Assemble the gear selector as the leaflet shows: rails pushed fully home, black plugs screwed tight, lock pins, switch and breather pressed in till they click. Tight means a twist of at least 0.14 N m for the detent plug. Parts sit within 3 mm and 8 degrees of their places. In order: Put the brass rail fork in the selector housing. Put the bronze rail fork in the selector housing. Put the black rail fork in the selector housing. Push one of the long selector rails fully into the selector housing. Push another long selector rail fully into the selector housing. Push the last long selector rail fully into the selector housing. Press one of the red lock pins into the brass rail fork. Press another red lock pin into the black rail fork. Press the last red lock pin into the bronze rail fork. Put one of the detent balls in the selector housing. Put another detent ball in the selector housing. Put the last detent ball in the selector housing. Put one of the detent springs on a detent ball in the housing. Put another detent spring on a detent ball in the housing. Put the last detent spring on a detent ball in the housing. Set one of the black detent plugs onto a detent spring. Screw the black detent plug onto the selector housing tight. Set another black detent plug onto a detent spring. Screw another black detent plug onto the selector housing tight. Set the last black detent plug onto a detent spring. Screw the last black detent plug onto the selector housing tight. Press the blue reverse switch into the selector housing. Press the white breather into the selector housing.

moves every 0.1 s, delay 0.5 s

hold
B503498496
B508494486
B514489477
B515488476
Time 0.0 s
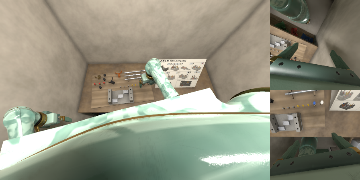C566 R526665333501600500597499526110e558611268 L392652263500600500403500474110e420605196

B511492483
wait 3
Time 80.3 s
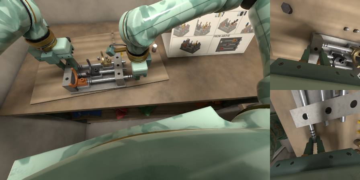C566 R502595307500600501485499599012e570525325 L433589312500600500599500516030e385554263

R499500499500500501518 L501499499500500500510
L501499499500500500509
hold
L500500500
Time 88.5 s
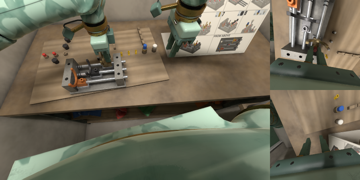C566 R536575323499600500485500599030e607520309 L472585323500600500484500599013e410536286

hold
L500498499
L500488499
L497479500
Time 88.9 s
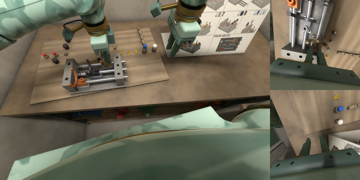C566 R536575323499600500485500599030e607520309 L472585323500600500484500599027e410536286

L480481505
L460488510
L447494514
L443497515
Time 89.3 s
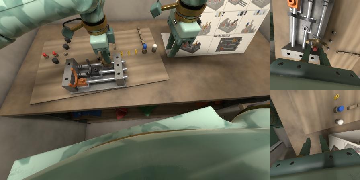C566 R536575324499600500485500599030e607520309 L472584323500600500484500599029e410535286

L441499515
L442500515
L442501515e483510486
L441502516
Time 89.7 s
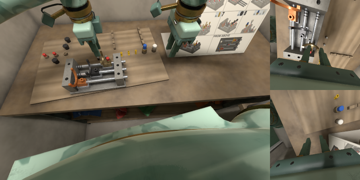C566 R536575324499600500485500599030e607520309 L460577326500600500484500599029e405531284

L442506516
L444510515
L446519514
L454527512
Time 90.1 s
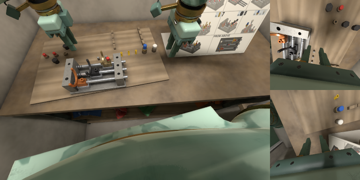C566 R536575324499600500485500599030e607520309 L434576333501600500484500599029e394533276

L471529508
L486525504
L496514501
L500505500
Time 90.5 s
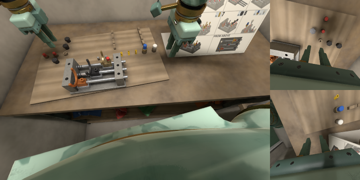C566 R536575324499600500485500599030e607520309 L409580340501600500484500599029e389537272

hold
hold
hold
hold
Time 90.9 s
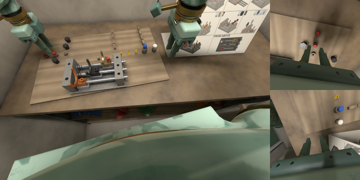C566 R536575323499600500485500599030e607520309 L397591342501600500484500599029e390544271

L501505500
L501511500
L501514500
L501513500
L501507499
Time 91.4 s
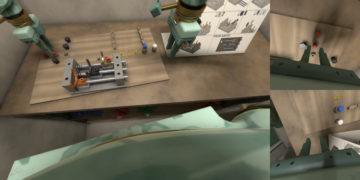C566 R536575324499600500485500599030e607520309 L397592343500600500484500599029e390545271

L500502499
hold
hold
L500499499500500500471
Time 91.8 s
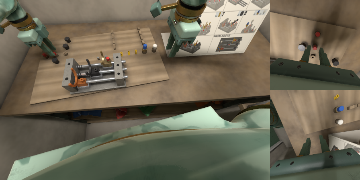C566 R536575323499600500485500599030e607520309 L398596343500600500484500599029e390547271

hold
hold
hold
L500498500
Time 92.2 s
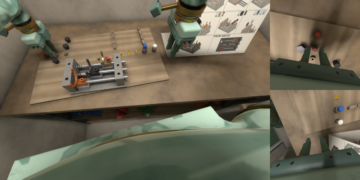C566 R536575324499600500485500599030e607520309 L398598343500600500484500599029e390548271

L501488500
L503476499
L509462494
L518454489
L532458483
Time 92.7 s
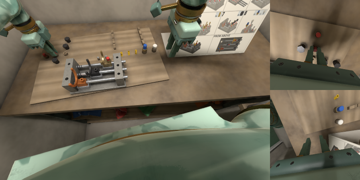C566 R536575323499600500485500599030e607520309 L398598343500600500484500599013e390548271

L543468477
L549480474
L551488472
L553494471
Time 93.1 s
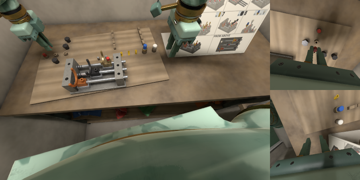C566 R536575323499600500485500599030e607520309 L401585341500600501484499599013e389543271

L554498471
L554499471
L554500471
L553505472
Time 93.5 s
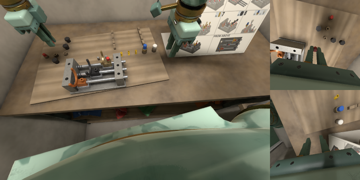C566 R536575324499600500485500599030e607520309 L420573332499600501484499599013e387534269

L548511475
L533518482
L516521491500500499500
L505514497
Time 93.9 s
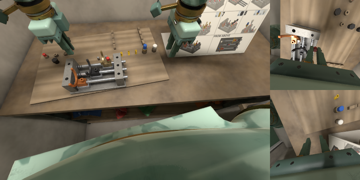C566 R536575323499600500485500599030e607520309 L443572320500600501484499599013e389530271

hold
L501500499
hold
hold
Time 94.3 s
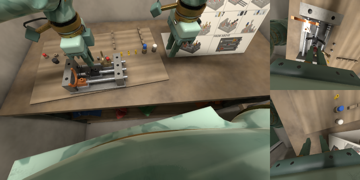C566 R536575324499600500485500599030e607520309 L460578311500600500484500599013e396529277

hold
L499501499
L499503500
L499505500e501507500
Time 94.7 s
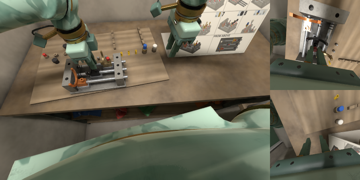C566 R536575324499600500485500599030e607520309 L460581310500600500484500599013e396532278

L500505500e501507500
L500505499e500505500
L500505499e501504501
Le500503500
hold
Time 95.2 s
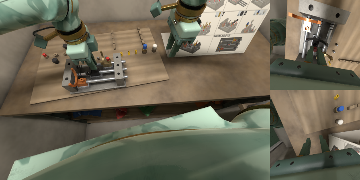C566 R536575324499600500485500599030e607520309 L460582311500600500484500599013e396533278

hold
hold
L500504499
L500507499
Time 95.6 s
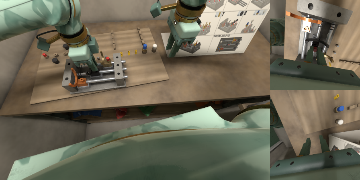C566 R536575324499600500485500599030e607520309 L460584311500600500484500599013e396535278

L500509499
L500510499
L500508499
hold
L500508499
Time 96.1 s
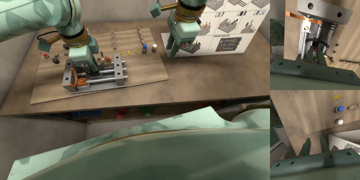C566 R536575324499600500485500599030e607520309 L460584311500600501484499599013e396536278

hold
hold
L500502499
L500498499
L500497499
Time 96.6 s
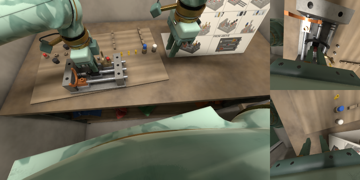C566 R536575324499600500485500599030e607520310 L460585311500600501484499599013e396537278

hold
L500497499
hold
hold
L500497499500500501516
